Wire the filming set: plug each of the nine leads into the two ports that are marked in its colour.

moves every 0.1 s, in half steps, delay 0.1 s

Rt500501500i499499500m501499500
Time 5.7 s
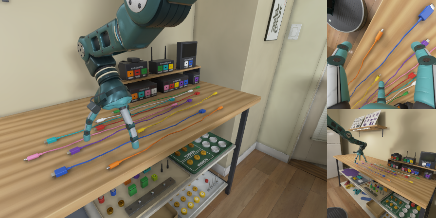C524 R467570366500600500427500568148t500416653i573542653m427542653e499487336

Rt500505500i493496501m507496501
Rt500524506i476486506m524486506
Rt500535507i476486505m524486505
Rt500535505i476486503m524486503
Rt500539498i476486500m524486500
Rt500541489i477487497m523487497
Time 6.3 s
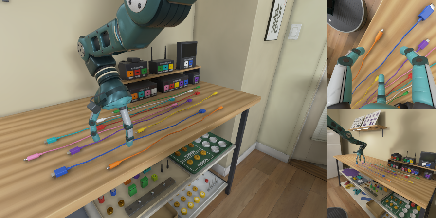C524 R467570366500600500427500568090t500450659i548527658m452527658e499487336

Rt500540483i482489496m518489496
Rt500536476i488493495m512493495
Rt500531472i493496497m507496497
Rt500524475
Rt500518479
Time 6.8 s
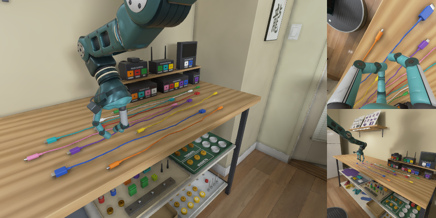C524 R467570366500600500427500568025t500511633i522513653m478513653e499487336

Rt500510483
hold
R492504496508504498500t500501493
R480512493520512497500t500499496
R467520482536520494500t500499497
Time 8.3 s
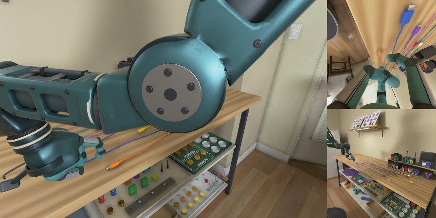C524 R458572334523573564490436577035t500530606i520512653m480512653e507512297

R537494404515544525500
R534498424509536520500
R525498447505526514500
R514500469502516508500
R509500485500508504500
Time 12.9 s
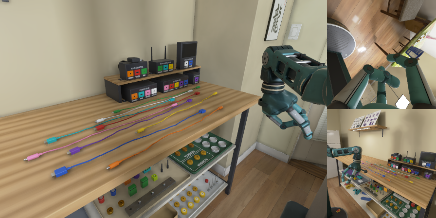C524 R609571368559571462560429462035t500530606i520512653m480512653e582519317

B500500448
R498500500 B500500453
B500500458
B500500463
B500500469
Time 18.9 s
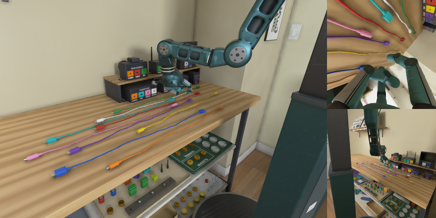C524 R526571458553571547553429547035t500530606i520512653m480512653e567519419

Ri482490492m518490492
Ri485491491m515491491
Ri490494494m510494494
hold
hold
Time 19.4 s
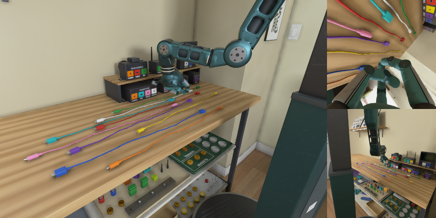C524 R526571458553571547553429547012t500530606i506503648m494503648e567519419

Rt500499499
hold
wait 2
R494500532500496500500t500501501
R488502569500492500500
R486506603500488500500
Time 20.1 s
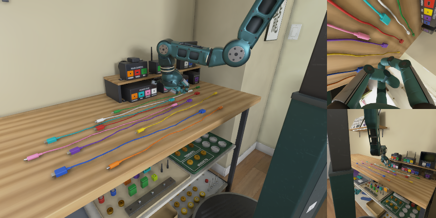C524 R525571463552571548552429548012t500529606i506503648m494503648e567519420

R489512623500484500500
R497520626500482500500
R504528616500484500500t500499499
R506536582500488502500
R506540546
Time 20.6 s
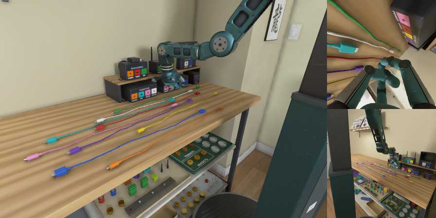C524 R523576493546571554545429554012t500529605i506503648m494503648e559512434

R505530520
R502514508500498500500
R500504502t500501501
hold
hold
R500512500
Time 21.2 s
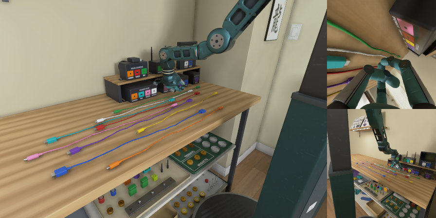C524 R524581498544571555544429556012t500530606i506503648m494503648e558510438

R498526500502500502500
R498530502t500499499
R500528500
R500520500
R498514498
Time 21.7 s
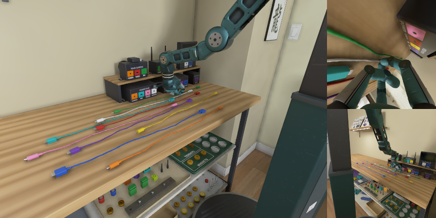C524 R524587498544571556544429555012t500529605i506503648m494503648e556508439

R493508484500498500500
R486508467498496500500t500501501
R484508455
R481508449498498500500
R481508445498496500500t500499500
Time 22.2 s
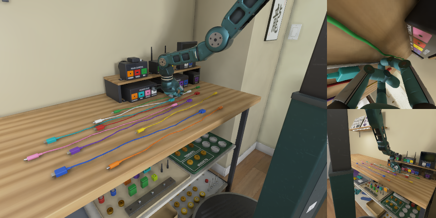C524 R522588493543570557544429555012t500530606i506503648m494504648e555509437

R481508445t500498497
R481508449498496500500t500496499
R486508455t500494501
R492508470t500493502
R499504484t500495500
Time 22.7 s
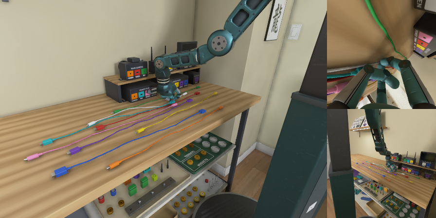C524 R516588481541571558542429557010t500526604i506503648m494504648e555512430

R502492494t500502498
R502478496t500506499
R500470500t500506500
R502472500t500504502
R502480500t500502502
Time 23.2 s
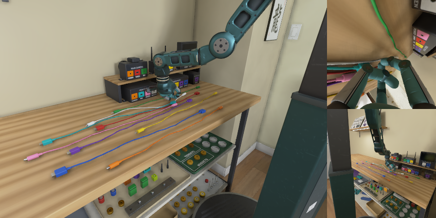C524 R516584479541571558542430557011t500527604i506503648m494503648e557513428

R500490500t500501502
R500496500
Rt500500499
hold
hold
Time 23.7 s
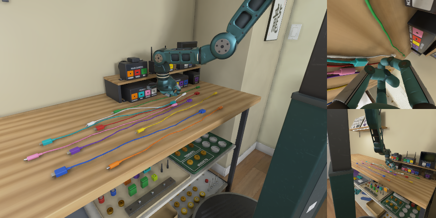C524 R516581479541571558542429557012t500529605i506503648m494503648e558513428

Ri515508504m486508504
hold
Rt500500501
hold
hold
hold
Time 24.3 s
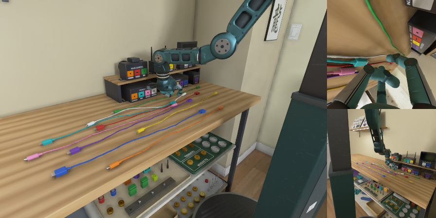C524 R516581479541571558542429557033t500529606i520511652m481511652e558513428

hold
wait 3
R492480498500504500500
R484460495500510500500
R471450490500520500500
R463456484500526498500
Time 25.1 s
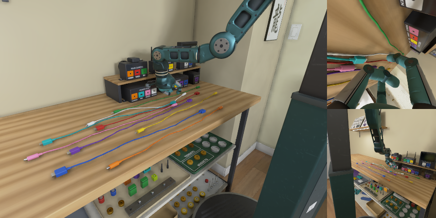C524 R515577479543571556544429556034t500529606i520512652m480511652e557513428

R463470484500526498500
R473486487500520500500
R488496493
hold
R502500500
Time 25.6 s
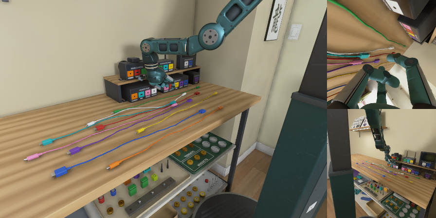C524 R508571475553571547553429547034t500529606i520512652m480511652e547506430

hold
hold
R498510500e498510502
R500528500e498526500
R500542500e498538500
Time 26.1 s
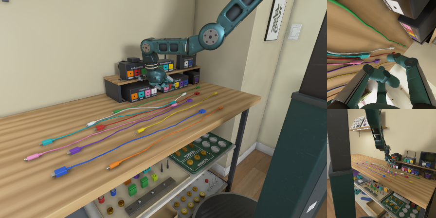C524 R508571475552571547553429547034t500529606i520512652m480511652e547506430

R500544502e498542502
R500536502e500542500
R500524500e502530500
R500508500
hold
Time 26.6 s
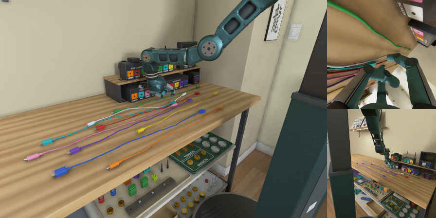C524 R508581475552571547553429547034t500529606i520512652m480511652e547516430

hold
hold
hold
R501484490
R501468478500498500500
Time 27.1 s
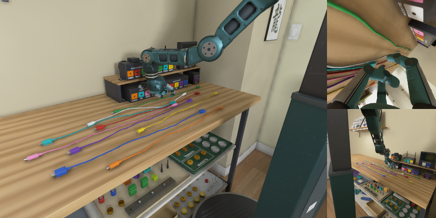C524 R508581475552571548553429547034t500529606i520512652m480511652e547516431

R506474460500494500500
R509492447500490498500
R510514457500492498500
R507526476
R504522492500498500500
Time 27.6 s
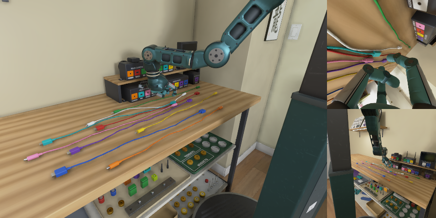C524 R509578465550571550550429550034t500529606i520512652m480511652e552521424

R500512498
R500504500
hold
hold
R509512510
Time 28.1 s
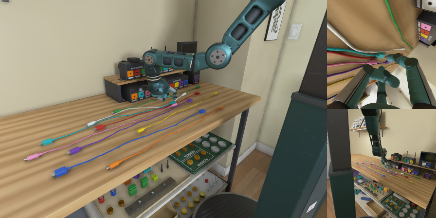C524 R510581464549571551550429550034t500529606i520512652m480511652e552522424

R517526519500502500500
R517532519
R513530513
R506524506
R502516500
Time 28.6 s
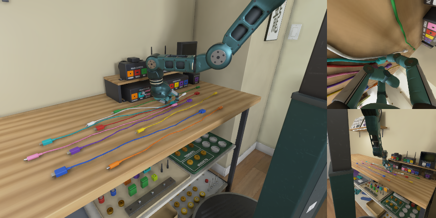C524 R513587468550571550550429550034t500529606i520512652m480511652e554522425

Rm499501500
hold
Rm498501501
hold
Ri491495500
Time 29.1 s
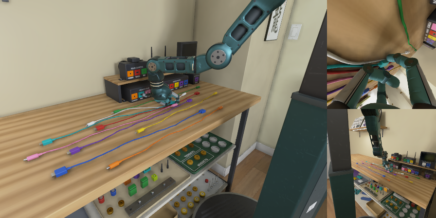C524 R513589468550571550550429550034t500529606i520512652m479512652e554522425

Ri484491494m504498500
Ri498499499m516491494
R502504500i486492496m518490493
Ri482490489m518489490
R500504500498500500500m519489488
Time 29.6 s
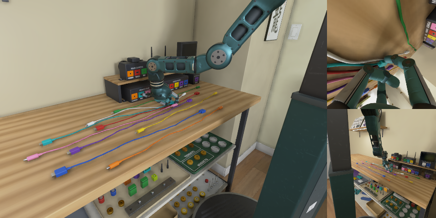C524 R513588468550570551550429550026t500529606i515508651m484509652e554522425

Rm519489488
hold
hold
hold
hold
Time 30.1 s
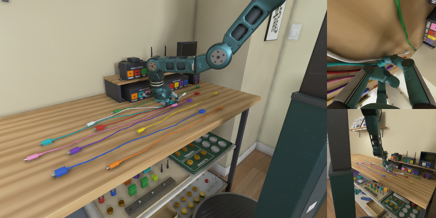C524 R513588468550571550550429550025t500529606i514508651m486508651e554522425

R500502498
hold
hold
hold
Ri490494499m511494499
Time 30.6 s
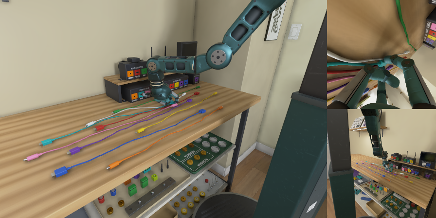C524 R513588468550571550550429550024t500529606i514508651m486508651e554522425

R500502500i483490490m517490491
hold
Ri482490489
hold
hold
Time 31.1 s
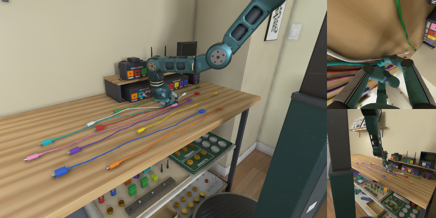C524 R513588468550571550550429550025t500529606i513508652m485508652e554522425

hold
hold
hold
R496478504500490500500
R488452507498478500500
R480444507498460500500
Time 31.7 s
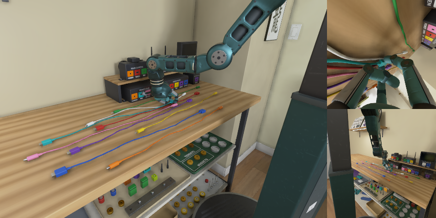C524 R512585468547571553548429552024t500529606i513508652m485508653e554523425

R478454505498446500500
R474466503500438502500
R470476502500436500500
R468484498500434500500
R464490496500434500500
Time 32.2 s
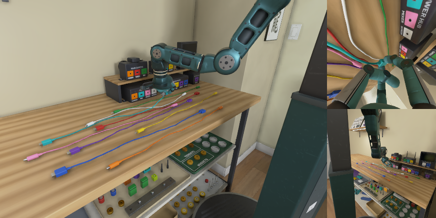C524 R504575470515572568516430570024t500529606i513508652m485508652e560526422

R464496492500434500500
R459500490502436500500
R455506488502436502500
R451512491502436502500
R446524503504440500500
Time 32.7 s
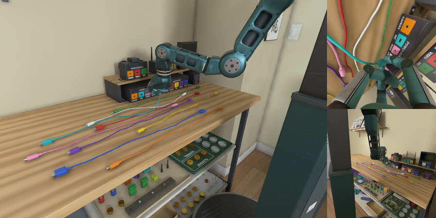C524 R492575467473571565474430566024t500529606i513508652m485508652e565529420

R445530515504450500500
R451524527502468502500
R464516530500486500500
R479508523500496500500
R491504511500498500500
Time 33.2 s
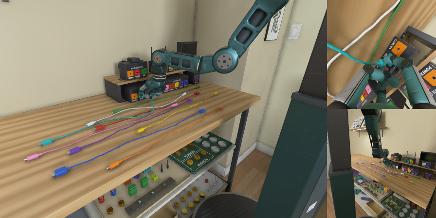C524 R479581472454570555455428554024t500529606i513508652m485508652e560526424

R498502504
hold
hold
hold
R498498504498494500500
R498498506498488498500
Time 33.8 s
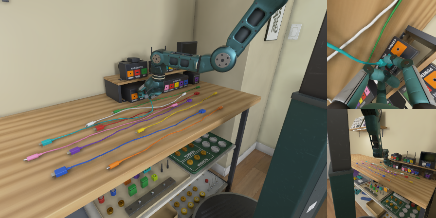C524 R479581473454570555455428553024t500529606i513508652m485508652e558525425

R496498508498490498500
R494500506
R492500508
R492500508
R492500508
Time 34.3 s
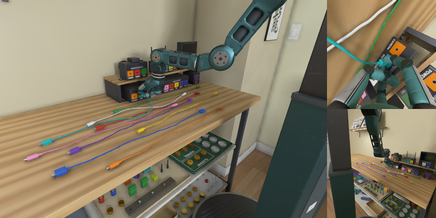C524 R478581474451571551451430551024t500529606i513508652m485508652e557524427

R491500511
hold
hold
hold
hold
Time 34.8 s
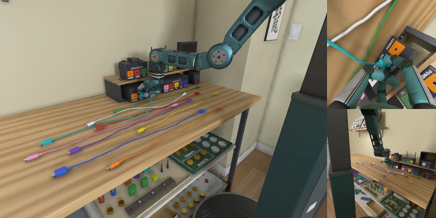C524 R477581475451571551451430551024t500529606i513508652m486508652e556523428

R493500510502498502500
R491502513504498504500
R489502515
hold
R489500513
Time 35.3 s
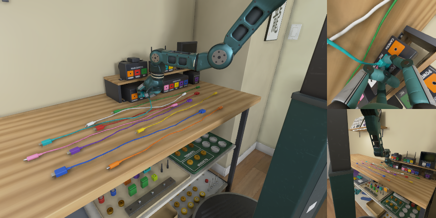C524 R476581476450570551451428550024t500529606i513508652m486508652e556523428

hold
hold
R493500510
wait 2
Ri500500498m499501498
Ri510506499m490506499
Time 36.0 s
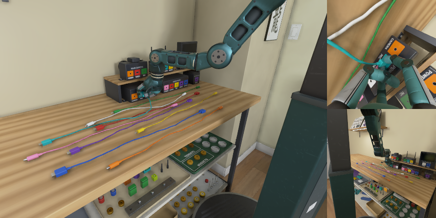C524 R476581476450570551451428550024t500529606i513508652m486508652e555522428

Ri509505498m491505498
Ri510506498m489506499
Ri509505501m484509503
Ri507504505m483510506
Ri498499504m490506506
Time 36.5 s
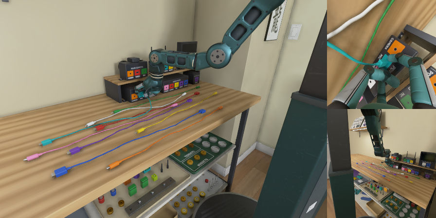C524 R475581477450570551451428550037t500529606i523514649m479512648e555522429

Ri490494502m497502504
Ri490494502m502499504
Ri492495500m506496502
Ri500500499m507496502
Ri504502497m503499503
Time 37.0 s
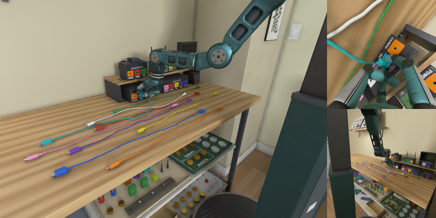C524 R476581477450569551452428550028t500529606i516509653m483510651e555522428

R498498504i510505498m497502503
R518484493500506500500i509505498m490506503
R541472484498518500500i505503499m486508501
R572466496498538500500i499500501m488507499
R589464519498554500500i497498502m499501498
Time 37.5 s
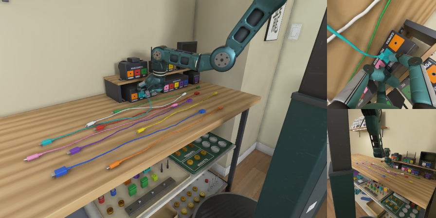C524 R481577476455570555456429555040t500529606i524514650m476514654e559525427

R578474528498552498500m504498499
R539490518500528498500m506497500
hold
hold
R498500500500500500500
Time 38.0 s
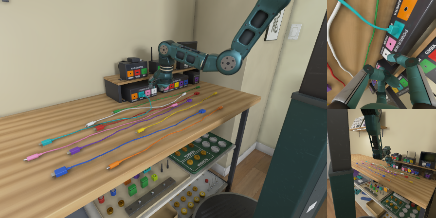C524 R494573480472571565473429565036t500529606i521512652m479512653e564527425

hold
hold
R494502496500494500500
R485504491500488500500
R508498504500506500500
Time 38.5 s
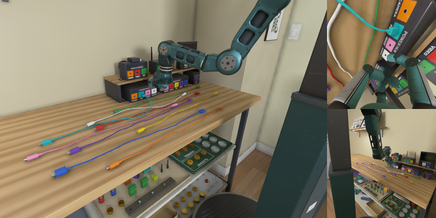C524 R493573480471571564471429564035t500529606i521512652m479512653e564527425

R550490527500540500500
R578486544498562500500
R585490546498566500500
R582498544500566498500
R578504540500568498500
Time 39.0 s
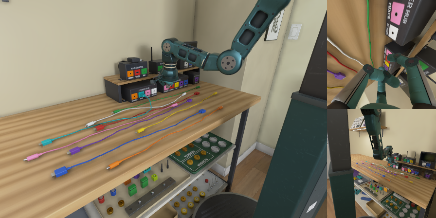C524 R509571488499571570500430571035t500529606i521512652m479512653e566528427

R572514534500566500500
R566524529502560500500
R553534519502546498500
R535542510500530500500
R518536503500514500500
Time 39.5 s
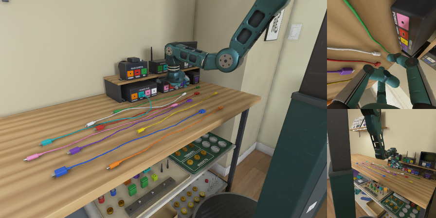C524 R527577496535571562534429562035t500529606i521512652m479512653e566527431

R508522502500506500500
hold
hold
R502512502500502500500
R504526506500504500500
